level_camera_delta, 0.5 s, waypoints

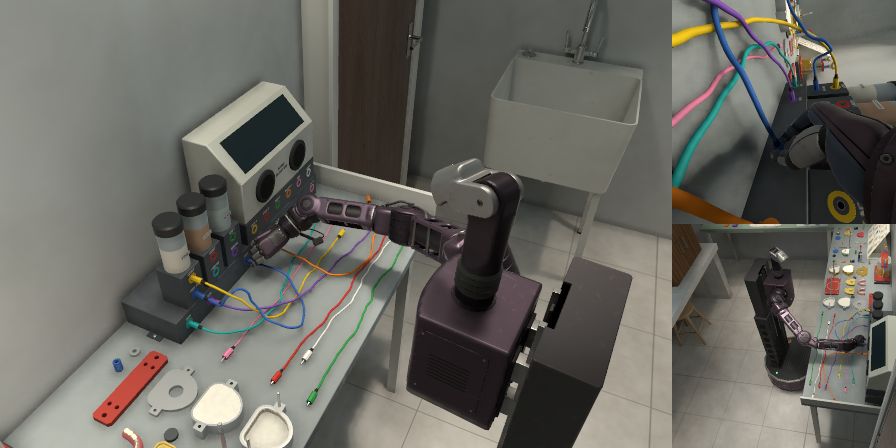R -203 973 1075, -61 77 16, -45 -17 -88, 2, tips 13 29 105, 13 50 106, 6 38 52, -9 36 47, -18 35 43. Base. Camera 1012, 0 62 79, 100 0 0

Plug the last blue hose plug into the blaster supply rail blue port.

R497499501500500500498t502529486i506471484m500499500r500500500l501499501 B500500500
